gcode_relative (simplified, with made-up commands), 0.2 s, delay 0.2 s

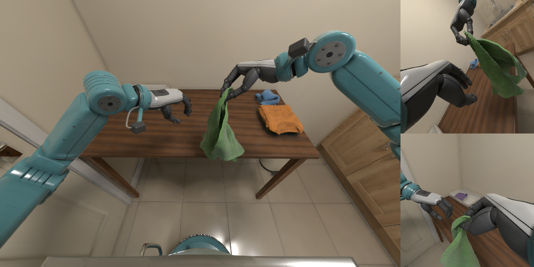R 488 -77 1131, -25 62 -74, 91 42 5, 0, tips 16 42 123, 21 56 125, 4 55 124. L 491 60 1052, 22 -26 -94, -60 72 -34, 25, tips 15 -27 124, 21 -67 125, 4 -67 125. Base. Head 0 49. Camera 149 0 1352, 66 0 -75, 0 -100 0

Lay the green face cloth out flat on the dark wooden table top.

T2 G91 G1 X-1.1 Y0.8 Z0.2 A0.0 B0.0 C0.0 S36.4
